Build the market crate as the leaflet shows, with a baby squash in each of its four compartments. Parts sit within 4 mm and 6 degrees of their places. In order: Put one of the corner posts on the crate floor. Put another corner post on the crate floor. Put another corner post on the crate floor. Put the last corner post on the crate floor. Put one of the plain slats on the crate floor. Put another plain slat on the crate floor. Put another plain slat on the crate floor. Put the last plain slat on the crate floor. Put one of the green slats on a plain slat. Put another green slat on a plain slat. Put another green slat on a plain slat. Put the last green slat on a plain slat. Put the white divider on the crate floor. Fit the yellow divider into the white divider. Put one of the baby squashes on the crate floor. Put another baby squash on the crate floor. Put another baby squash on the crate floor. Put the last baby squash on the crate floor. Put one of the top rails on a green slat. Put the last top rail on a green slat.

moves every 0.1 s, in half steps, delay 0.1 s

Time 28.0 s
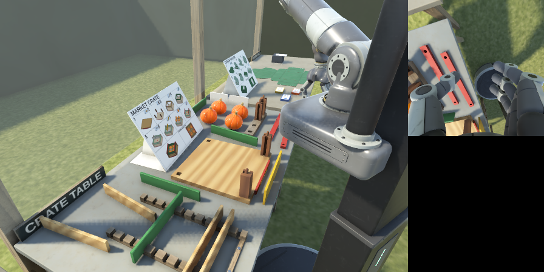C530 R636627561503600497575495434071t500452676i530546678m500547678r470546678e577505501

B535502568
B531502562
B527502554
B522501543
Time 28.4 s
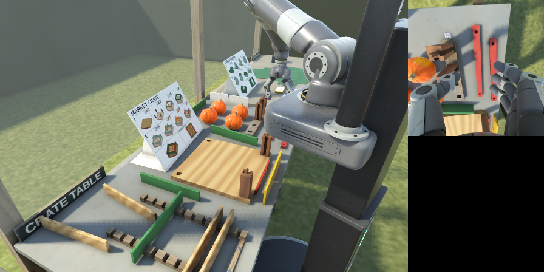C530 R595627574504600498586495450071t500452676i530546678m500547678r470546678e549506504

R504498498 B516501531
B510501521
hold
R504500498
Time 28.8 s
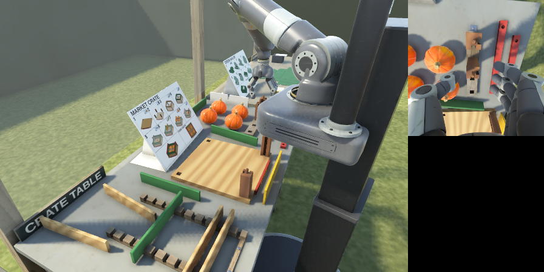C530 R581627577505600498589495455071t500452676i530546678m500547678r470546678e540505504

R504500500
hold
hold
hold
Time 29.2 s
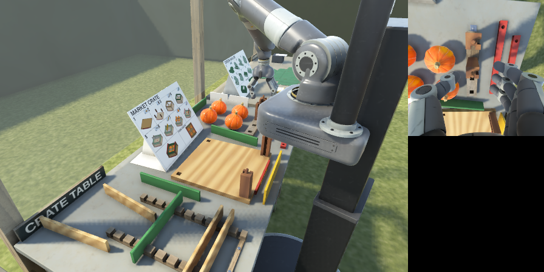C530 R582627577504600498589495455071t500452676i530546678m500547678r470546678e540505504

hold
hold
R490508498t500509500i500491500m500491500r500492500 B500500500
R481522498t500512500i500488500m500488500r500488500
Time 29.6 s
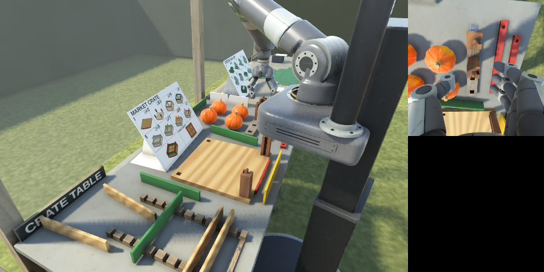C530 R581628576504600498589495456069t500453676i530545678m500545678r470545678e539506504

R484546499t500512500i500488500m500488500r500488500
R493562499t500513500i500487500m500487500r500488500
R500560500t500513500i500487500m500487500r500488500
R500546500t500513500i500487500m500487500r500488500
